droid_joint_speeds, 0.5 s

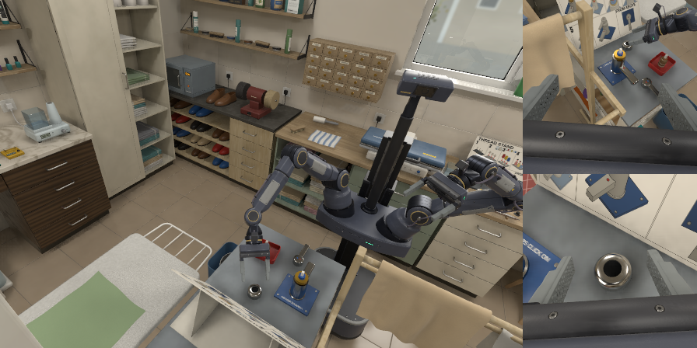R joints 18 47 0 70 45 37 86, 701 -270 74, 62 49 -61, 62 -79 -1, 80. L joints -89 -31 -37 102 -40 60 -172, 392 139 428, 65 -54 -53, -64 -77 0, 110. Torso joints 477. Base. Camera 1275 0 993, -73 -37 -58, -51 86 9

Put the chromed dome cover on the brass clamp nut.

[0.07, 0.20, 0.10, -0.06, 0.08, -0.12, -0.18, 0.27, 0.00, 0.00, 0.00, 0.00, 0.00, 0.00, 0.00, 0.00, 0.000, 0.000, 0.000, 0.000]
